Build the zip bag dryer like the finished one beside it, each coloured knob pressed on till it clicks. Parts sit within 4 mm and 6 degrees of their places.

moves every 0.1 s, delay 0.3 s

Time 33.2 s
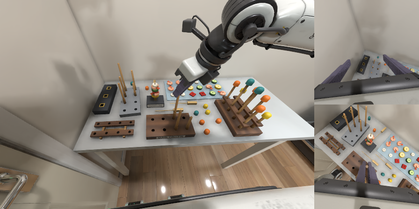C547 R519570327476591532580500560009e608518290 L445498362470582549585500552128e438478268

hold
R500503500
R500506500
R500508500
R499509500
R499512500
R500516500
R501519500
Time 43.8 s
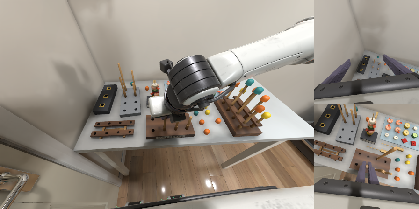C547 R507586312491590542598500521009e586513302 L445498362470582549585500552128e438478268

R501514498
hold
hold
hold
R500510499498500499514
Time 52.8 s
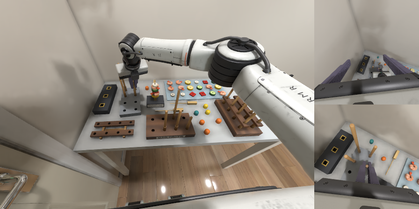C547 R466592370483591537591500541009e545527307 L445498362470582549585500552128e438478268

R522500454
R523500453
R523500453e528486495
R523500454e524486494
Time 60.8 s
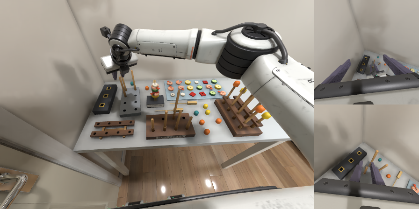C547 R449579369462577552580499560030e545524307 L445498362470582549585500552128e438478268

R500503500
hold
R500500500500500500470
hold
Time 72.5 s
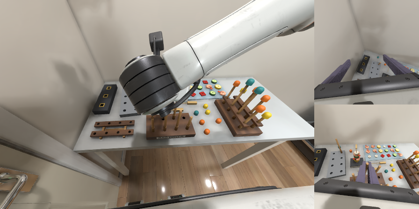C547 R508566329516563576598500480009e565496297 L445498362470582549585500552128e438478268

R500506499
R500507499
R500506500
hold
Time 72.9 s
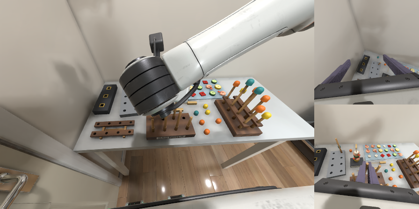C547 R508567328516564575598500480009e564496298 L445498362470582549585500552128e438478268

R500501500
hold
hold
R500503500
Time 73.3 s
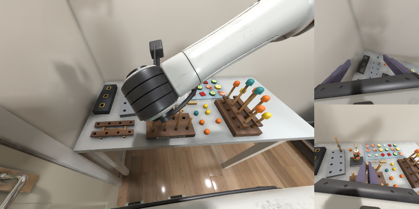C547 R508569328516564576598500480009e564497298 L445498362470582549585500552128e438478268

R500507500
R500508500
R500508500
R500509500
R500509499
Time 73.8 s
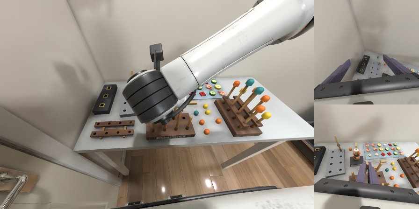C547 R508571328516564576598500480009e563498299 L445498362470582549585500552128e438478268

R500508499
R500511500
hold
hold
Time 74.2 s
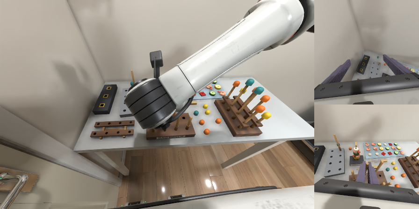C547 R508573328516563576598500480009e562500300 L445498362470582549585500552128e438478268

R501509500
R501506500
R501503500
R500500500498500500521
hold
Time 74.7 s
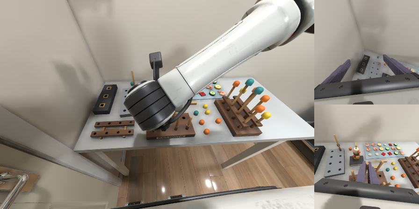C547 R508573328516562577598500480009e562500300 L445498362470582549585500552128e438478268

hold
hold
hold
hold
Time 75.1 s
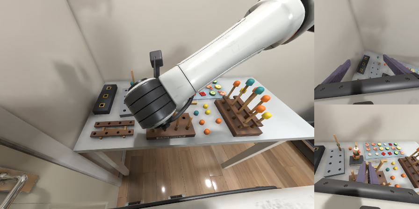C547 R508573328516563576598500480014e562499300 L445498361470582549585500552128e438478268

R501498500
R500491500
R499483501
R496474506500498500500
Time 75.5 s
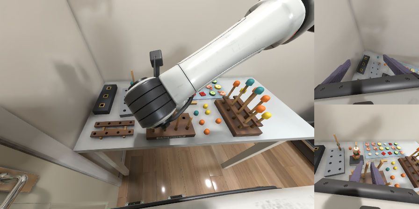C547 R508573328516564575598500480030e562499300 L445498362470582549585500552128e438478268

R491470512499496500500
R482483524498493500500
R474500535497490500500
R471508539496488500500
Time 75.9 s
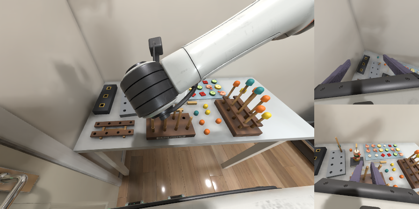C547 R507564330514564576598500482030e566495297 L445498362470582549585500552128e438478268

R470508539497487500500
R470507539497487500500
R469507538497487500500
R469508538497487500500
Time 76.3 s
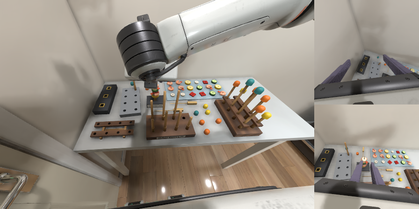C547 R495563345503568573600499497030e566500300 L445498362470582549585500552128e438478268

R469509538497487500500
R470508538497487500500
R470508538497487500500
R470508537497488500500
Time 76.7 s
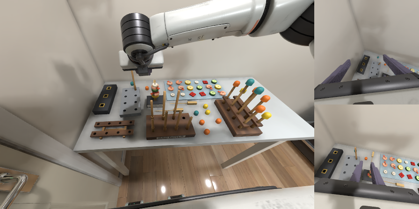C547 R482566362490572568599498516030e561508304 L445498362470582549585500552128e438478268

R471507535498489500500
R477506528499491501500
R484504518499493501500
R492502509
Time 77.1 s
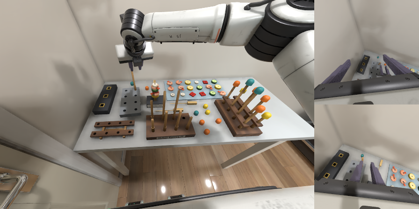C547 R469569379479576561594499534030e550516306 L445498362470582549585500552128e438478268

hold
hold
hold
R500508500
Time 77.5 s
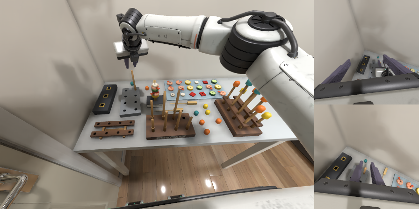C547 R464571386473577558591500542030e545520306 L445498362470582549585500552128e438478268

R500516501
R499523501
R500527500
R500525500
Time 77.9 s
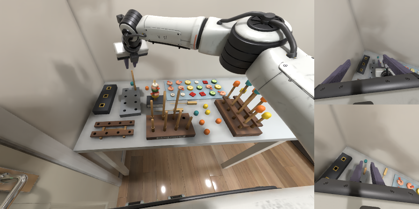C547 R464573386473577558591500541030e545522307 L445498362470582549585500552128e438478268

R500519500
R499510500
hold
hold
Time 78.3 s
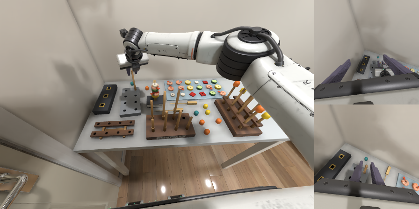C547 R463584386473577558591500541030e545526307 L445498362470582549585500552128e438478268

R501500500500500500471
hold
hold
hold
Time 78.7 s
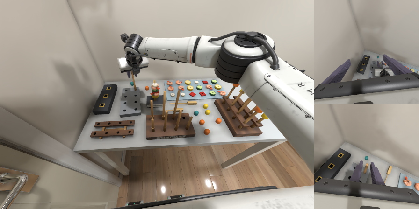C547 R463586386473577558591500541030e545527307 L445498362470582549585500552128e438478268

hold
hold
R500498500
R500489500
R502480501
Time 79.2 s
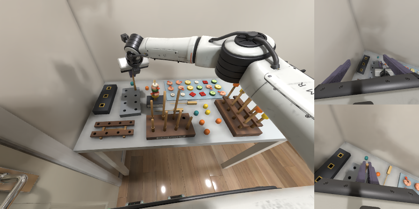C547 R463585386473577558591500541009e545527307 L445498362470582549585500552128e438478268

R515477505500503499500
R531480509500507500500
R543488510500510500500
R551496509500511500500
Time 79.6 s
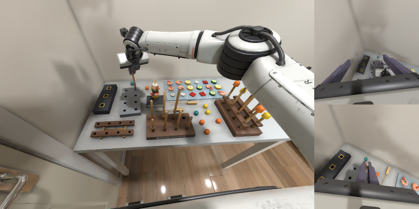C547 R466578387475577559592499540009e547523307 L445498362470582549585500552128e438478268

R553500499500512500500
R552500487500513500500
R547499476500513499500e536483492
R544499469499512499500
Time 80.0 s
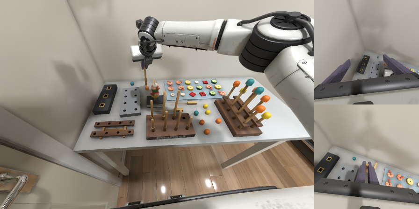C547 R488575389484576563597500524009e562519307 L445498362470582549585500552128e438478268

R543500466499512500500
R543500466499512500500
R543500466499512499500
R543500465499512499500
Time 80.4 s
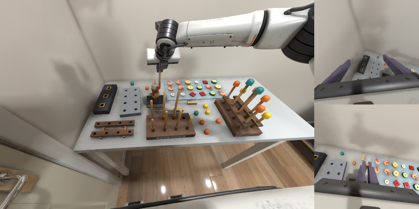C547 R508575377496576565600500505009e579512303 L445498362470582549585500552128e438478268

R541500464499513499500
R538500461499513500500
R529500456499513500500
R518500451499513499500e502489494
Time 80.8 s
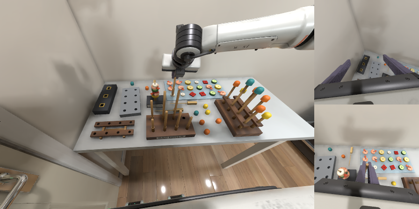C547 R527574361508576564599500487009e592510297 L445498362470582549585500552128e438478268

R506500448499513499500e488486500
R499501450499512499500e480488504
R498506465499508499500
R498511481499504500500
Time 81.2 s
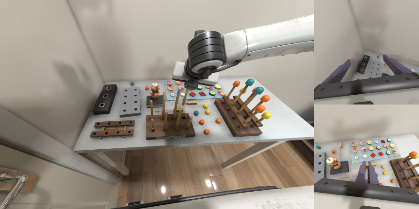C547 R535574340520576562595501468009e595506294 L445498362470582549585500552128e438478268

R499509492499502500500
R499503498
hold
hold
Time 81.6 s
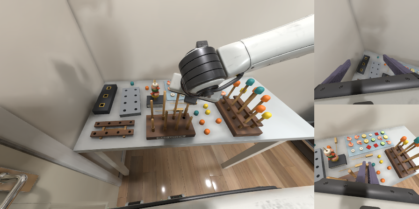C547 R535577330525576559592500461009e590505296 L445498362470582549585500552128e438478268

R499504499
R498507498
R499508499
R499506500
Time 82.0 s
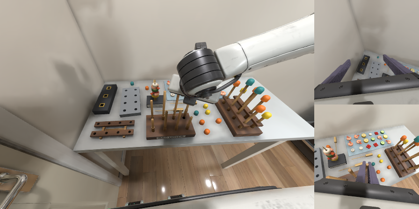C547 R535578330526577559592500460009e589505296 L445498362470582549585500552128e438478268

R500503500
R500501500
hold
hold
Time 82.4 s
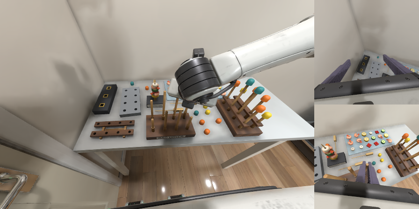C547 R534580329526577559592500460009e588506297 L445498362470582549585500552128e438478268

hold
hold
hold
hold
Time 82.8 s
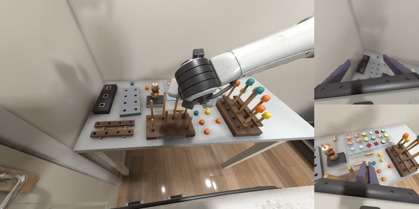C547 R534580329526577559592500460009e588506297 L445498362470582549585500552128e438478268

R500503500
R500506500
R500508499
R500509499
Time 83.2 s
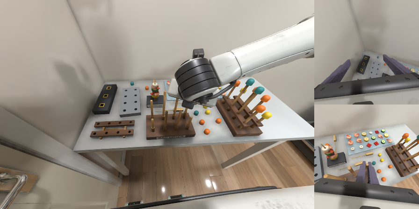C547 R534581330526577559592500460009e588506297 L445498362470582549585500552128e438478268

R500509500
R500508500
R500508500
R500510500
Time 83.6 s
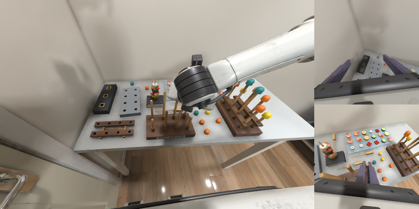C547 R534585329526577559592500460009e587508299 L445498362470582549585500552128e438478268

hold
hold
R501508501
R501505501
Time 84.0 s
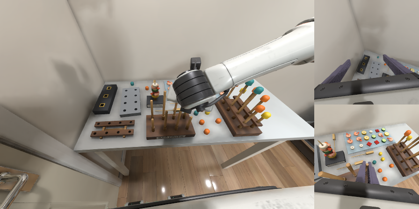C547 R534585330526576560592500460009e587509300 L445498362470582549585500552128e438478268

R501502500
R500500500500500501521
hold
R500499500500500500500
hold
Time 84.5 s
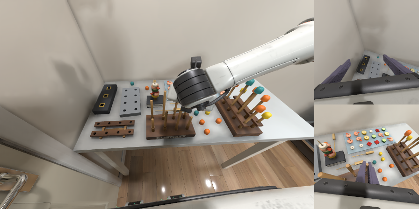C547 R534585329526576559592500460009e587508299 L445498362470582549585500552128e438478268

R500498500
R500491500
R500480500
R499467497500501501500
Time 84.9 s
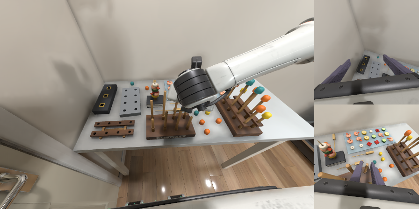C547 R534585329526576559592500460030e587508299 L445498362470582549585500552128e439478268

R498460491499503501507e503478488
R494470476497507504500e495479491
R490486461495511507500e487485496
R488500454494514507500e481483497
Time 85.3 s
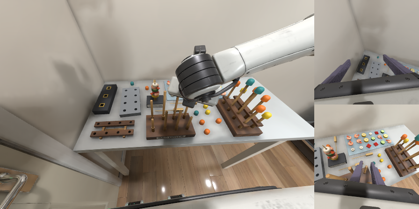C547 R534574328525577559591501459030e589502295 L445498362470582549585500552128e438478268

R488507454494515508500e478480495
R485509457494515508500e478486498
R482511461494515509500e478494502
R478512470493515509500
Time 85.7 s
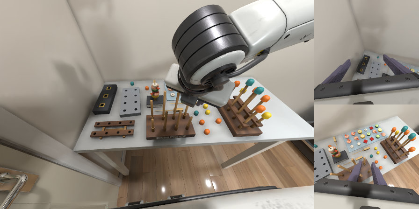C547 R530568311527583549583506444037e582493292 L445498362470582549585500552128e438478268

R474511478493515509500
R469512487493515508500
R465512495494514508500
R461512503494514509500
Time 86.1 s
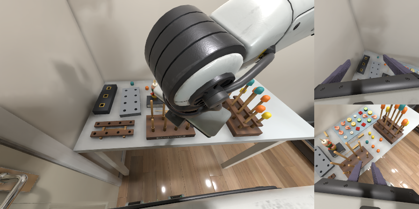C547 R521573296525590535567510426037e572492294 L445498362470582549585500552128e438478268

R458512510494514509500
R457512514494514509500
R456512516495514509500
R455513516495514509500
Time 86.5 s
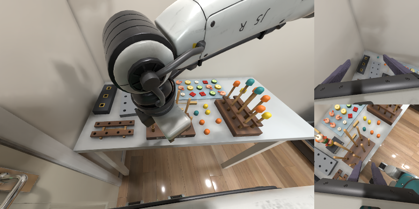C547 R505578295520596521547509412037e561497299 L445498362470582549585500552128e438478268

R455514516495514509500
R457520516495514509500
R461528515496512508500
R471537512498509506500
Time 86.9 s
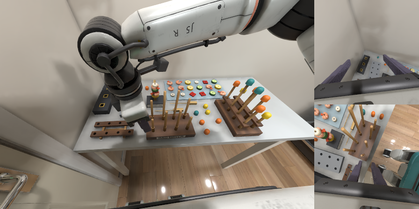C547 R485583301511599508525505403037e550506302 L445498362470582549585500552128e438478268

R480541508499506505500
R490535505499503503500
R497525502
R499513500
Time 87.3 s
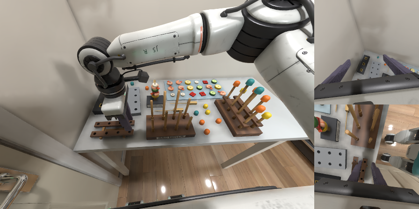C547 R470597307502600501508501400037e542517305 L445498362470582549585500552128e438478268

hold
hold
hold
R501508501
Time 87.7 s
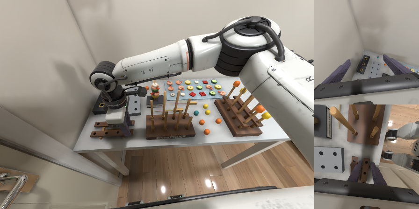C547 R468606308500600500506500400037e541521305 L445498362470582549585500552128e438478268

R500516501
R500519500
R500517500
R500510500
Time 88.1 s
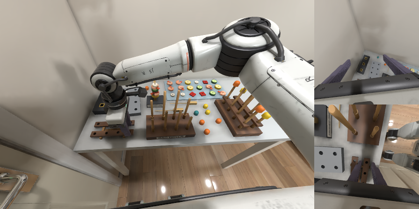C547 R468609308500600500506500400037e540523306 L445498362470582549585500552128e438478268

R500503500
hold
R500500500500500501463
hold
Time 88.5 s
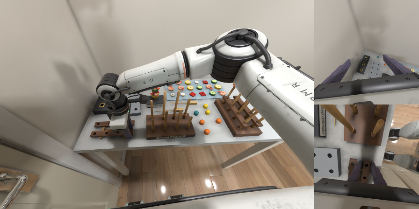C547 R468614308500600500506500400037e540525306 L445498362470582549585500552128e438478268

hold
hold
hold
hold
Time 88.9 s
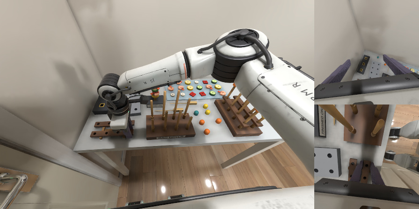C547 R468614308499600500506500400025e540525306 L445498362470582549585500552128e438478268

R500490500
R500477500
R500463500
R502452500
R507448500500500499500
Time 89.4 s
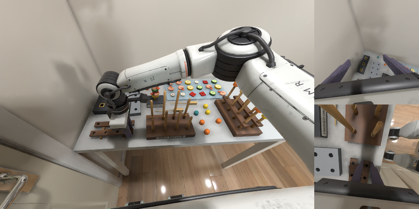C547 R468609308499600500506500400025e541523306 L445498362470582549585500552128e438478268

R514450500
R525456501
R535463501
R543472502
